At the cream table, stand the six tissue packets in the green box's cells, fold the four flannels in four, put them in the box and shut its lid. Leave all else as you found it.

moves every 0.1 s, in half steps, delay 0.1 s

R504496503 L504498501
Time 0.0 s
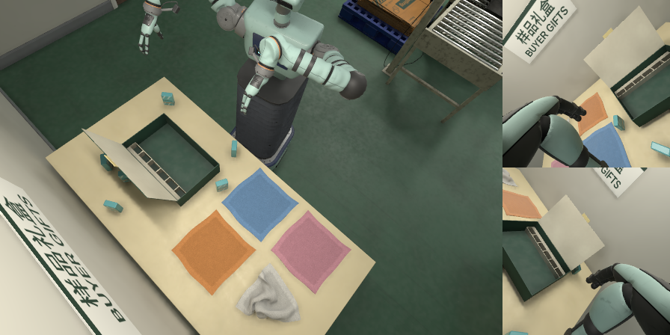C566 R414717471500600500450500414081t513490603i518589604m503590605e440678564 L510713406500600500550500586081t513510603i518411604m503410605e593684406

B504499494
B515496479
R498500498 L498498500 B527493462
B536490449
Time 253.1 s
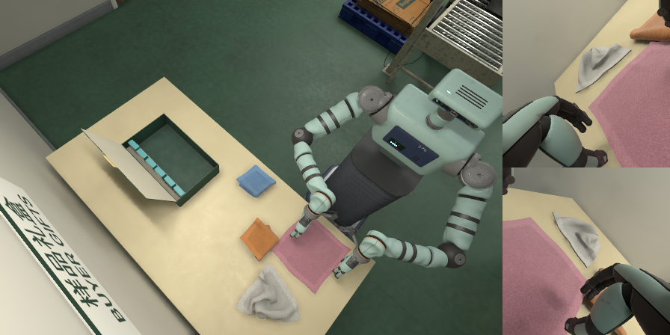C566 R568797309500600500433500426038t513514604i517565605m503565606e570762400 L606797274500600500567500574038t513486604i518435605m503436605e697757283

R488548510500504500500 L485548503500504500500
R490544508 L487546502
R497536506 L493536503498502500500
R500524502 L500524502
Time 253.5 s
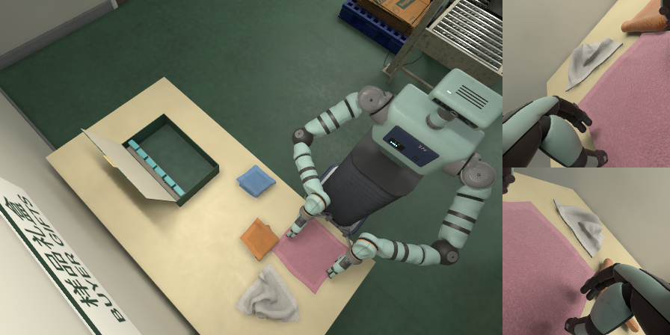C566 R566807310500600500431500427038t513514604i517565605m503565606e571765402 L603807274500600500569500573038t513486604i518435605m503436605e695761285

R502514502 L502514502
L502506502
R502498500500502500500
hold
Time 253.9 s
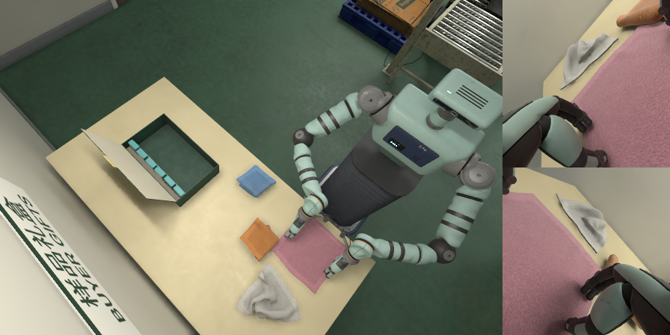C566 R565811310500600500431500428038t513514604i517565605m503565606e572767402 L603811274500600500569500572038t513486604i518435605m503436605e694763287

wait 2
R502496502
R502498502
L502498502
R502500502 L502500500
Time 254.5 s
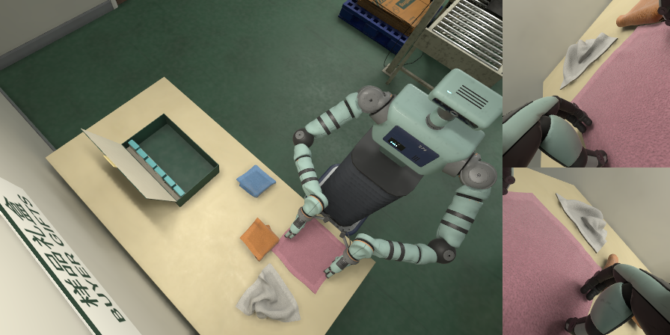C566 R565811310500600500431500428038t513514604i517565605m503565606e572767402 L603811274500600500569500572038t513486604i518435605m503436605e694763287

L502502500
L502502502
R502500500 L502502502
Rt500502500i500499500m500499500 L502502500t500499500
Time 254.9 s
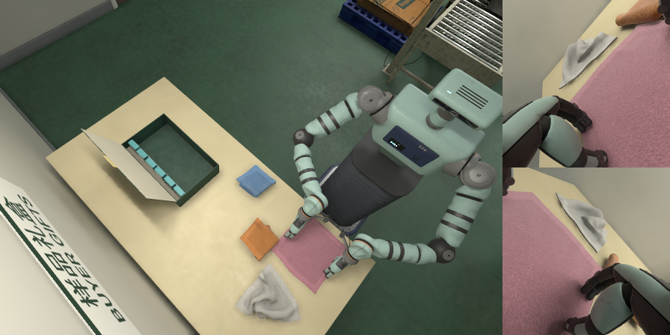C566 R565812310500600500431500428038t513514604i517565605m503565606e572767402 L603812274500600500569500572038t513486604i518435605m503436605e694763287

Rt500507499i500495499m500497499 L502502500t500492499i500505500m500503500
R500500502t500502500i500498500m500499500 L502502502t501484497i499510499m500505499
Rt500508499i500495499m500496499 Lt501480496i499513498m500507499
Rt501512498i500492499m500495499 L502502500t501486497m500506499
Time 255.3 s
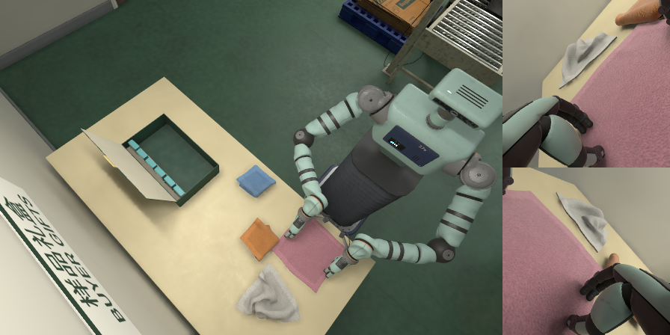C566 R565812310500600500431500428032t513518604i517562605m503563605e572767402 L603812274500600499569500572024t513477603i517441605m503439604e694763287

R502500500t501510498i500494499 Lt500496500i500505499
Rt500504499 Lt500502501i500501500m500502500
R502500502t500499500m500498500 L504502503t499505502i500499501m500501501
R502500502t499497501i500501501m500499501 Lt499505502
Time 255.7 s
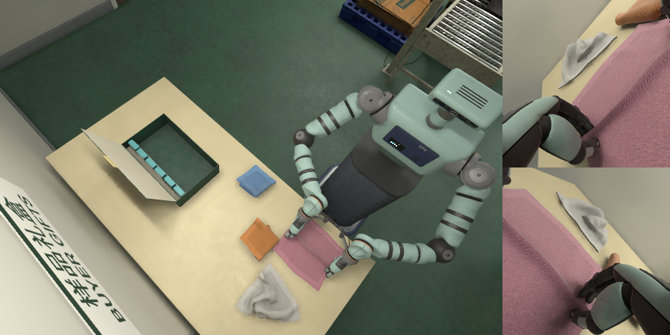C566 R565812310500600500431500428018t514527603i517556604m503558604e573767402 L603813274500600499569500572011t514469602i517447604m503444604e694763287

R502500502t499496501 Lt500505502i501498501
R502502502 L502502500
Lt500503501
R500504500t500498501 Lt500503501
Rt500498501
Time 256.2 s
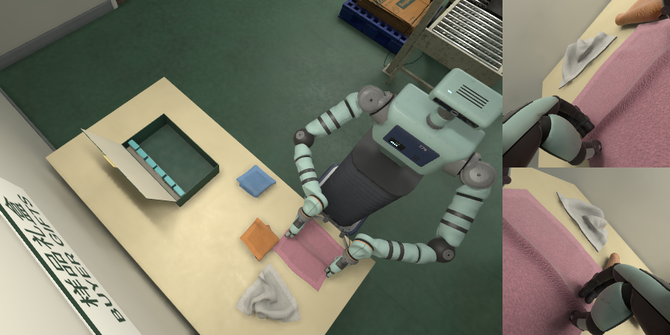C566 R566813310500600500431500428020t513524603i517556605m503558605e573767402 L603812274500600499569501572015t513473603i518446604m503445604e694763287

Rt500498501 Lt500504501i500498501
R502502502t500497501i500503501m500501501 Lt500505501i500496501m500498501
Rt500495501i500504501m500503501 Lt500508501i500495501m500496501
Li500494501m500495501
R500504500t500495500i500504500 Lt500508501m500495501
Rt500495500i501504500m500503500 Lt500507500i500495500m500496500
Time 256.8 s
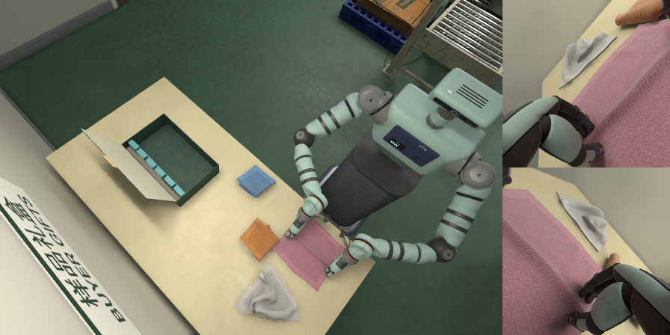C566 R566812310500600500431500428024t513522604i517558605m503558605e573767402 L603812274500600499569500572021t513477604i518443605m503443605e694763287

Lt500506500m500496500
Rt500496501m500503501 L500502500t500505500i500496500
R502504502t500502500i500499500m500500501 Lt500498500i500500501m500499500
Rt501510498i500494499m500497500 L502502500t501489499i500506500m500503500
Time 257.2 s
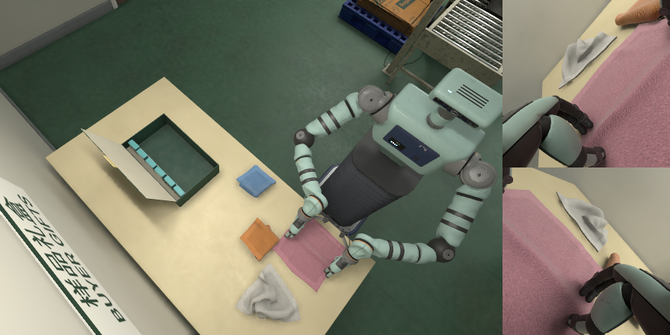C566 R565813310500600500431500428028t513519604i518559605m503560605e573767402 L603812274500600499569500572030t513482604i518440605m503439605e694763287

Rt501517496i500489498m500495499 Lt502479495i500512497m500507499
Rt502518495i500489497m500494498 L502504500t502474491i499517495m500509498
Rt502519493i499488496m500493498 Lt502479492i499514495m500508498
Rt501511496 Lt501490496i500508498
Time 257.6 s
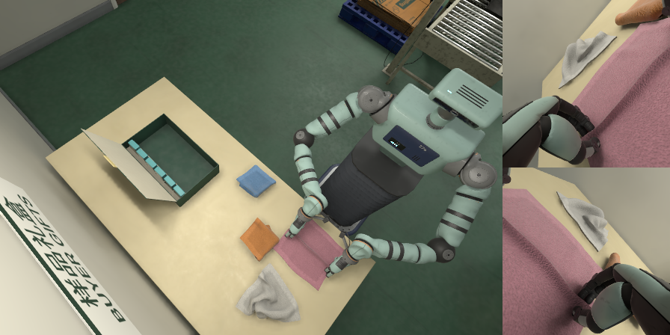C566 R565813310500600500431500428006t514534601i518550603m504554603e573767402 L603813274500600499569500572004t514464600i517450603m503447603e694763287

R502502502t500506498i500495499m500497500 Lt500494498i500506499m500502500
Rt500503499i500497500m500499501 L502502500t500498500i500504500m500501501
Rt500500501i500498500 Lt499500501i500503500m500500501
Rt500498501i500499500m500500501 L502504502t499502501i500501500m500500501
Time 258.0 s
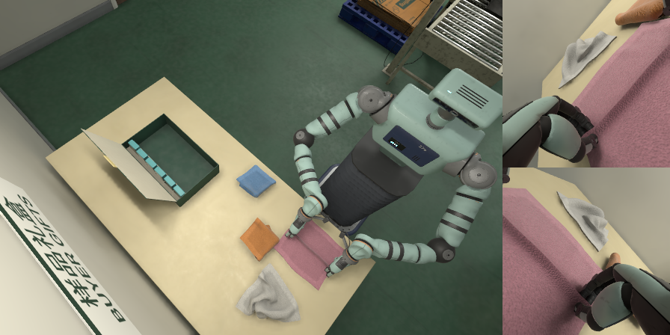C566 R565813310500600500431500428004t514534601i517550603m504552603e573767402 L603813274500600499569501572003t514465601i517450604m503448603e694763287

Rt500499501i500499500 Lt499502501i500501500
Lt499505502i500499501m500499501
Rt500505499i500496499m500498500 Lt499506502i500497501m500498501
Rt501512495i500491497m500495499 Lt500500501i500501500m500500501
R500502500t501513495i500490497 L502504500t501493498i500504499m500502500
Rt501512495 Lt501491497i500505498
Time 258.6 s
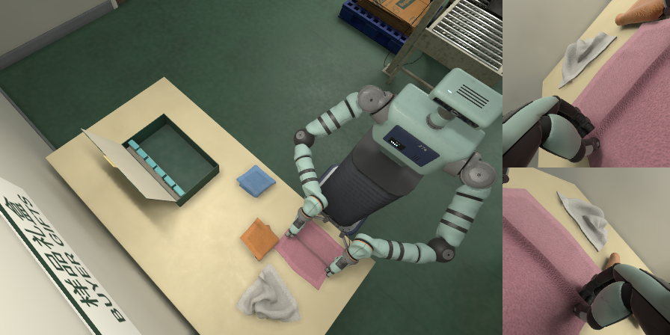C566 R565813310500600500431500428003t514534602i518549604m503551603e573767402 L603813274500600499569501572006t513468603i517450604m503448604e694763287

Rt502517492i499487495m500494498 Lt502485493i500510496m500505498
Rt502519491 Lt502483492i500511496m500505498
Ri499486494m500494498 Lt502480491i499513495m500506498
Rt502520490 Lt502479490i499514495
R502502502i499485494m501494498 Lm501506498
Rt502521490 Lt503478489i499515494m501507497
Rm501494498
hold
